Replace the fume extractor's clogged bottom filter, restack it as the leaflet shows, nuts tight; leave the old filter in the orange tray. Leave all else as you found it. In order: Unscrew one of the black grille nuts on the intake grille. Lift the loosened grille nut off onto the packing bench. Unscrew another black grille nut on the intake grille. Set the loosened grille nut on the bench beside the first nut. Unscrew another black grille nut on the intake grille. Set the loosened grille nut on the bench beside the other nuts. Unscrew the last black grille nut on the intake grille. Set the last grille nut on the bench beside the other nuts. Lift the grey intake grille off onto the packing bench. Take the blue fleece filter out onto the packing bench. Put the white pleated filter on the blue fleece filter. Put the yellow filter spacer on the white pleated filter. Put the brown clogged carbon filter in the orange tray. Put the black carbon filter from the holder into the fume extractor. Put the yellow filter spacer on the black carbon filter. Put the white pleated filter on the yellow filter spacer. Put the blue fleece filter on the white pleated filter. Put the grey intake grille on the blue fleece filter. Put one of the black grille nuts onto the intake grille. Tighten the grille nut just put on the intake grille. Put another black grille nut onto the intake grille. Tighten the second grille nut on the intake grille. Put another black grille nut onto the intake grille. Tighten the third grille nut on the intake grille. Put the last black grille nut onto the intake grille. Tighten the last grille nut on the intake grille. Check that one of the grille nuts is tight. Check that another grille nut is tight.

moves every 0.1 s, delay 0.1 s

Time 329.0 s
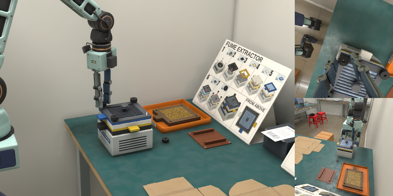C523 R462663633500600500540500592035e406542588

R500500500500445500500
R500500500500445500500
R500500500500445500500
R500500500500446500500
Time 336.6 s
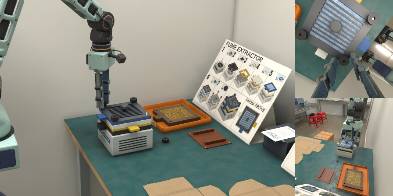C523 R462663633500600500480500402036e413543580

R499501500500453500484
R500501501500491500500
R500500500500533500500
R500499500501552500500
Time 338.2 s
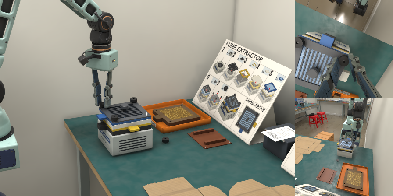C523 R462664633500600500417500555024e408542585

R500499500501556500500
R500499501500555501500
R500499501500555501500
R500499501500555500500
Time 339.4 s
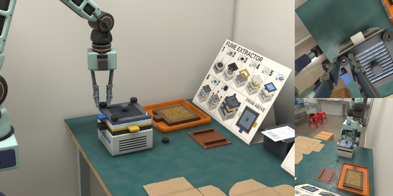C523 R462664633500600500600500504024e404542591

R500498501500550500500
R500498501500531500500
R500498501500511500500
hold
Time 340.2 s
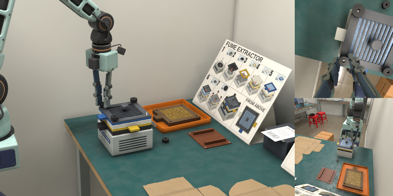C523 R462664633500600500586500449025e403542593

R499501499500444500500
R500501499500444500500
R500500500500445500500
R500500500500445500500
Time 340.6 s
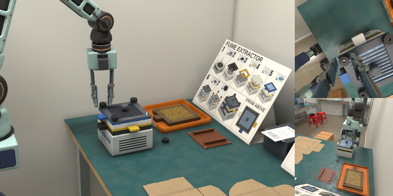C523 R462664633500600500595500530035e404542590

R500500499500445500500
R500500499500445500500
R500500500500446500500
R500500500500445500500
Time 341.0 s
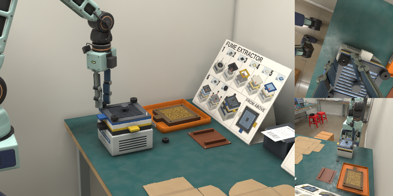C523 R462664633500600500540500591035e406542588

R500500500500445500500
R500500500500446500500
R500500500500445500500
R500500500500445500500
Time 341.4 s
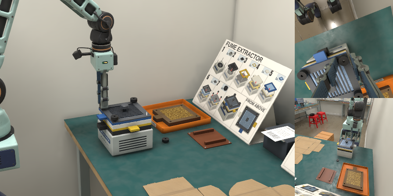C523 R462663633500600500459500591035e407542587

R500500500500446500500
R500500499500445500500
R500500500500445500500
R500500500500445500500
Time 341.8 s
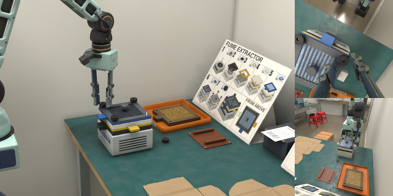C523 R462663633500600500405500531035e409542585

R500500500500446500500
R500500500500446500500
R500500500500446500500
R500500500500446500500
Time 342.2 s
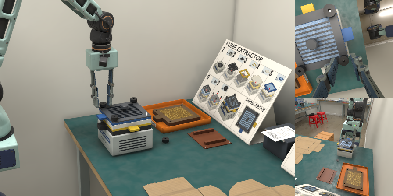C523 R462663633500600500414500449035e411542583

R500500500500445500500
R500500500500445500500
R500500500500445500500
R500500499500445500500
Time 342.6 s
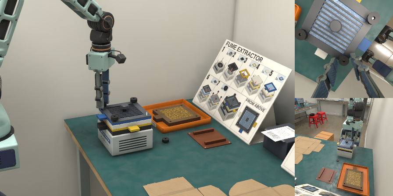C523 R462663633500600500479500402035e413543580

R500501499500452500484
R500501500500492500500
R500500501500534500500
R500499500500552500500
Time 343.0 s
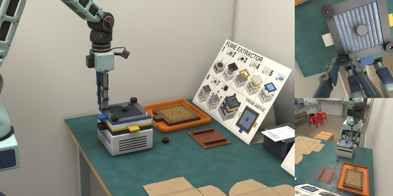C523 R462664633500600500533500406024e414543579

R500499500500556500500
R500499500500555500495
R500499500500555500500
R500499500500555500500
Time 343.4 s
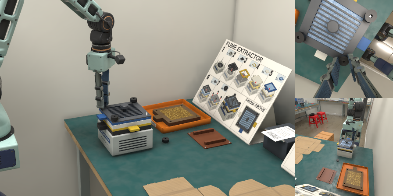C523 R462664633500600500454500411024e412543581

R500499500500556500500
R500499500500554500500
R500499500500554500500
R500499500500555500500
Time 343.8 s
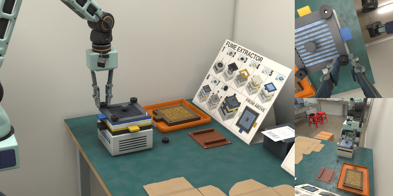C523 R462664633500600500403500475023e410542583

R500499500500555500500
R500499500500555500500
R500499500500554500500
R499499500500555500500
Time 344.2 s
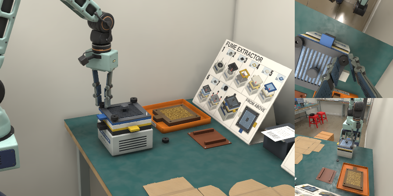C523 R462664633500600500416500555023e408542585

R499499500500555500500
R499499500500555500500
R499499500500555501500
R499499501500554501500
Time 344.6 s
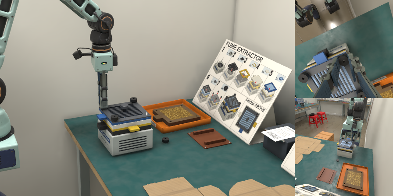C523 R462664633500600500486500599023e407542587

R499499501500555500500
R499499501500555500500
R499499501500554500500
R499499501500554500500
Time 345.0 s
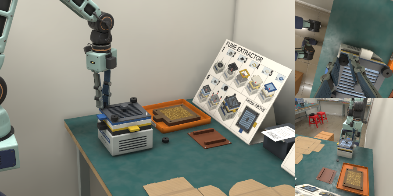C523 R462664633500600500564500577023e405542589

R499498501501556500500
R500498501501555500500
R500498501500555500500
R500498502500555500500
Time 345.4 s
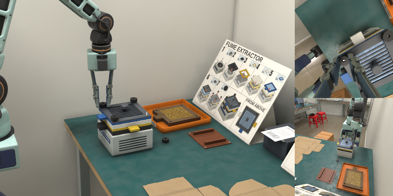C523 R462664633500600500600500504023e404542591

R500498502501551500500
R500498502501532500500
hold
hold
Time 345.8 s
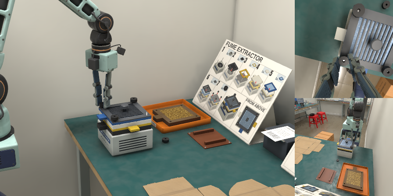C523 R462664633500600500580500440023e402542593

R500498501501500500500
R500500500500500500500
hold
hold
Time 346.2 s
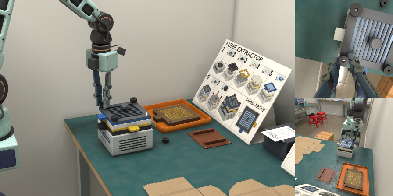C523 R462664633500600500579500438023e402542593

hold
R500499501500476500511
R500499501500453500500
R500499501500445500500
R500500500500445500500
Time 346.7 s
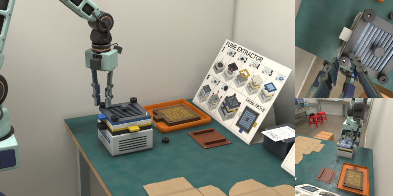C523 R462664633500600500595500469035e403542592

R500500500500446500500
R500500500500445500500
R500500500500446500500
R500500500500446500500
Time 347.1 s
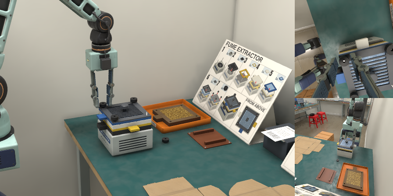C523 R462664633500600500586500551035e405542590

R500500500500445500500
R500500500500444500500
R500500499500445500500
R500500500500445500500
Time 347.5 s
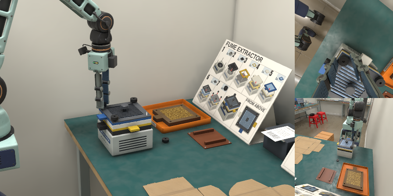C523 R462664633500600500521500598035e406542588

R500500500500446500500
R500500500500444500500
R500500500500445500500
R500500500500446500500
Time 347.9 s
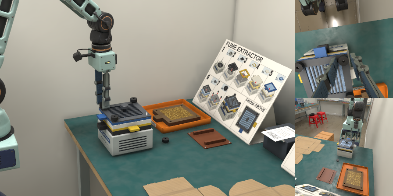C523 R462664633500600500441500581035e408542586

R500500499500446500500
R500500499500446500500
R500500500500446500500
R500500500500444500500
